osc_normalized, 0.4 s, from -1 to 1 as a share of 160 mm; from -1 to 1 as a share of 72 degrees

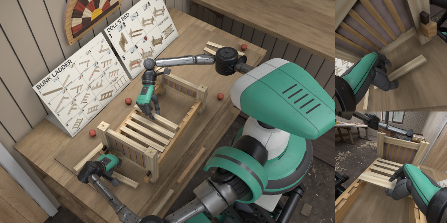R 484 56 140, -51 14 -85, -5 98 19, 12, tips 15 26 124, 15 61 126, 7 44 66, -10 42 58, -21 41 53. L 490 337 46, 0 -1 -100, -16 99 -1, 34, tips 15 -13 124, 16 -80 125, 6 -43 74, -10 -40 66, -21 -39 60. Base. Camera -37 678 1320, 34 -47 -82, -81 -58 0

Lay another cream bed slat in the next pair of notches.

[-0.015, -0.009, 0.001, 0.019, -0.004, 0.013, 1.00, 0.000, 0.000, 0.000, 0.000, 0.000, 0.000, 0.000, 0.000, 0.000, 0.000, 0.000, 0.000, 0.000, 0.000, 0.000, 0.002, -0.006, -0.116, 0.000, 0.000, 0.000, 0.45, -0.001, -0.041, 0.002, 0.000, 0.039, 0.000, 0.000, 0.000, 0.000, 0.000, 0.000, 0.000, 0.000, 0.000, 0.000, 0.000, 0.000, 0.000]
